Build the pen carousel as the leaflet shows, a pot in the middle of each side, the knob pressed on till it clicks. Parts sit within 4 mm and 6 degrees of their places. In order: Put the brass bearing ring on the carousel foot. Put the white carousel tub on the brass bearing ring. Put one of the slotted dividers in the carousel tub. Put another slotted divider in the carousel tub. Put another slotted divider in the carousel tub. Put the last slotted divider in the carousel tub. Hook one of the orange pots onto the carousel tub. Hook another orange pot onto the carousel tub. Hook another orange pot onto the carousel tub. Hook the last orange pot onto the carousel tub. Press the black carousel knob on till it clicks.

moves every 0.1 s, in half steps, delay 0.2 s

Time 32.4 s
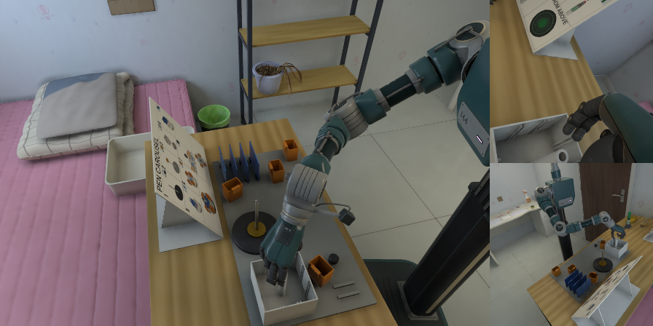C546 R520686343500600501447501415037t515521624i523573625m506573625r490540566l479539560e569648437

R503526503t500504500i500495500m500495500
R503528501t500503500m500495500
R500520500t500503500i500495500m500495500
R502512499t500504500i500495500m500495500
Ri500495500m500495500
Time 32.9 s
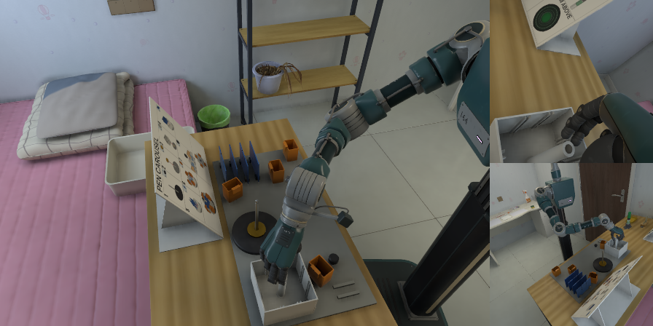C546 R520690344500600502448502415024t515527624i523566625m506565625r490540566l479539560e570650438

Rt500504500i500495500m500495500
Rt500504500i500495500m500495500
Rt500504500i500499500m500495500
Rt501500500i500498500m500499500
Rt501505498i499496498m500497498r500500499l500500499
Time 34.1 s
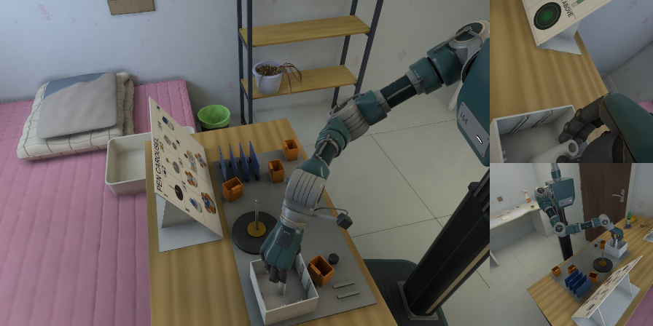C546 R520690344500600502448502415010t515533624i524559626m507557625r490540562l479539555e570650438

R462414529t502513496i498493498m499493497l500500498
R456412534r500501497l500500498
R452412536t502514496i498492498m500493497l500501498
R453414537i499492497r500501498
R455414543
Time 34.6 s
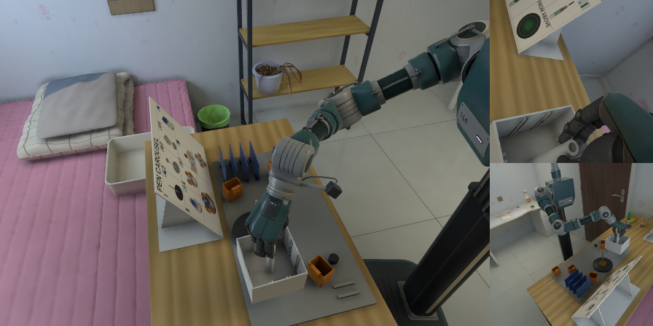C546 R511670351500600502448502415010t515533624i524559626m506557625r490541558l479540552e564642440

R460418550
R468424562r499501499l500501499
R479434574
R498454588e500480567
R515472598e512498580
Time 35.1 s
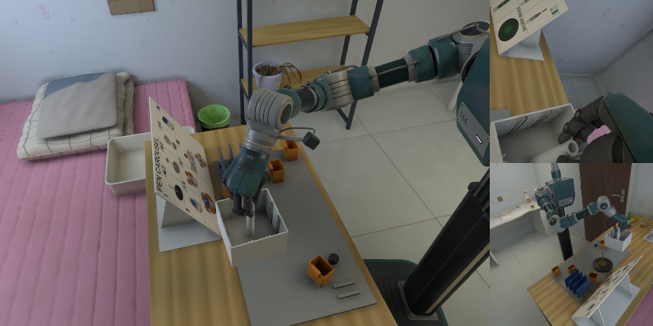C546 R500648367500600502448502415009t515533624i524558625m506557625r490542556l478542551e558628448

R527488599503500501500e523510584
R530500591
R522518558
R510530524
R505522502
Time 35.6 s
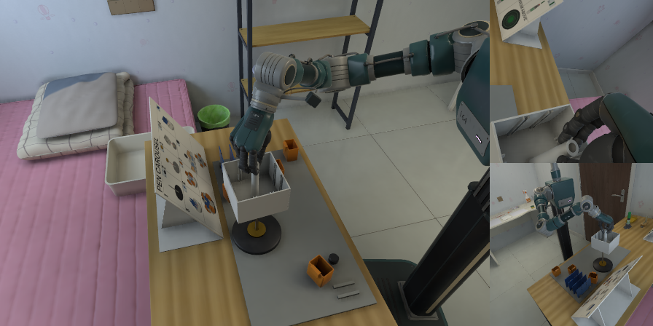C546 R504645390500600502448501415009t515533624i524558625m506557625r490542556l478542550e563629466

R503508497
hold
hold
hold
hold
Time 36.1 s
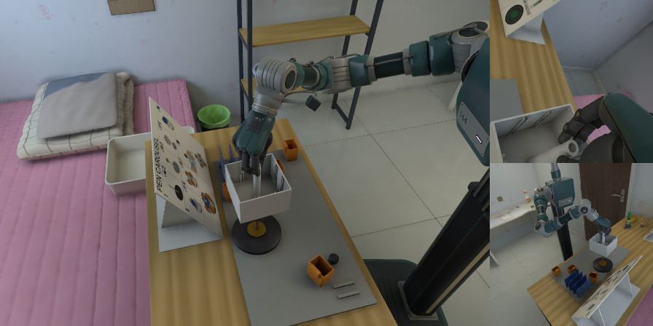C546 R505649391500600502448502415009t515533624i524558625m506557625r490542556l478542550e565632469

hold
hold
hold
R504498498500508500500
R505502502498516501500
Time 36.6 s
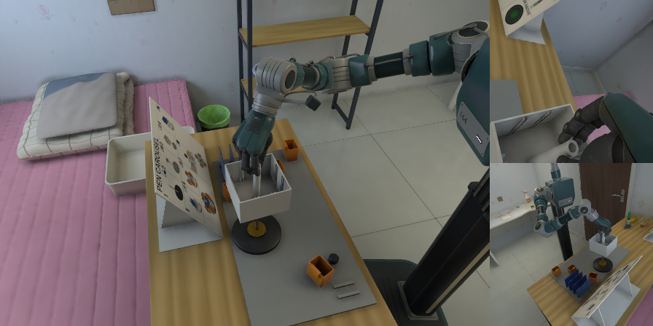C546 R505649391500600502448502415009t515533624i524558625m506557625r490542556l478542550e565632469

R503510503498514501500
R503516501
R503518497
R503518497
R501522497
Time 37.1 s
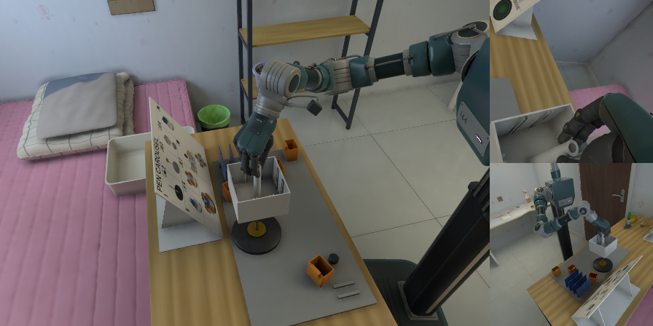C546 R505652392500600501441501419009t515533624i524558625m506557625r490542556l478542550e566634470

R502530499
R502544499
R504556498
R504564498
R502566499
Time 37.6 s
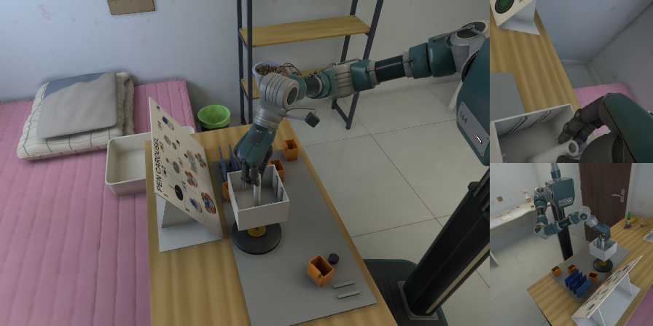C546 R505661392500600501441501419009t515533624i524558625m506557625r490542556l478542550e568638470

R502566499
R504564498
R504560498
R504554498
R502540499
